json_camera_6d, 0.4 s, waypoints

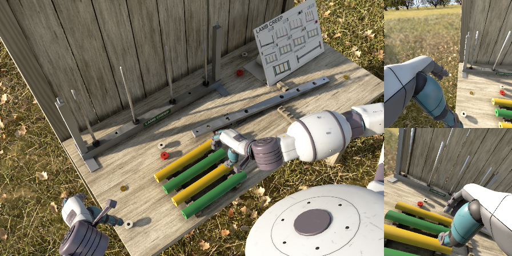R 113 95 1319, -22 47 85, -46 -82 34, 56, tips 22 19 153, 33 97 155, 9 96 154. L -272 240 1039, 26 21 94, 87 38 -32, 119, tips 22 13 152, 34 -128 154, 9 -130 155. Base. Camera 1326, -4 -60 -80
{"right": {"position": [0.113, 0.095, 1.319], "rotation": [-0.863, 0.313, -0.397, -0.455, -0.823, 0.340], "gripper": 0.056, "thumb": [0.022, 0.019, 0.153], "index": [0.033, 0.097, 0.155], "middle": [0.009, 0.096, 0.154]}, "left": {"position": [-0.272, 0.240, 1.039], "rotation": [0.424, -0.902, 0.082, 0.868, 0.379, -0.319], "gripper": 0.119, "thumb": [0.022, 0.013, 0.152], "index": [0.034, -0.128, 0.154], "middle": [0.009, -0.130, 0.155]}, "base": [0.000, 0.000, 0.000]}

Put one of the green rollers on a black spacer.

{"right": {"position": [0.105, 0.205, 1.335], "rotation": [-0.819, 0.461, -0.342, -0.552, -0.796, 0.249], "gripper": 0.050, "thumb": [0.022, 0.024, 0.153], "index": [0.033, 0.092, 0.155], "middle": [0.009, 0.091, 0.154]}, "left": {"position": [-0.272, 0.240, 1.038], "rotation": [0.424, -0.902, 0.080, 0.868, 0.380, -0.319], "gripper": 0.119, "thumb": [0.022, 0.014, 0.152], "index": [0.034, -0.130, 0.154], "middle": [0.009, -0.130, 0.155]}, "base": [0.000, 0.000, 0.000]}
